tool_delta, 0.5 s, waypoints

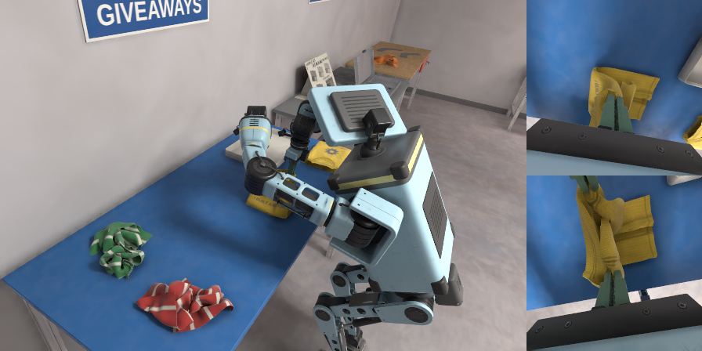R 165 707 1095, -10 99 6, 49 0 87, 4. L 35 721 1164, 9 99 -5, 49 0 87, 3. Base. Camera 1694, 4 56 83, 100 -8 0

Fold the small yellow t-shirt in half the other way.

R499462500500500500502 L500463500500500500503 B501465500
